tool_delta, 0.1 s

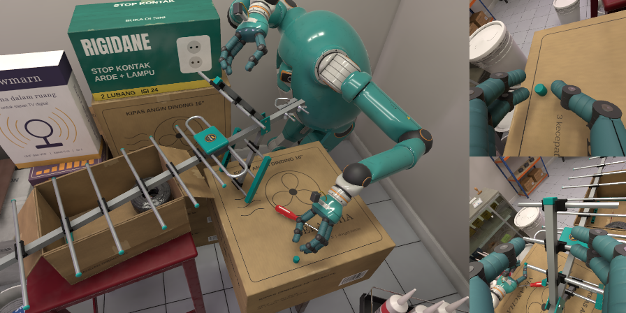R 10 412 697, -34 45 -83, -78 36 51, 52, tips 0 -35 145, 12 34 146, -12 34 146. L 180 774 411, -65 54 -53, -37 38 85, 26, tips 0 12 145, 12 -33 147, -12 -29 147. Camera 865, 0 73 68, 100 0 0

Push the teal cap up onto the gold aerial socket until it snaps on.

R499501507500500500494t500505500i500495500m500495500 L498500505500500500501t500501500i500500500m500500500
